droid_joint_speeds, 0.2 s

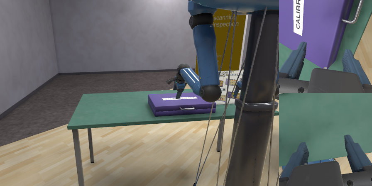R joints 16 -13 118 5 -86 -15, 416 -291 128, 34 0 -94, 0 -100 0, 70. L joints 5 -29 137 3 -76 -95, 369 232 190, 53 0 -85, -85 0 -53, 70. Torso joints 790. Base. Camera -932 660 594, 95 -12 -29, -13 -99 -1

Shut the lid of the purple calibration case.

done
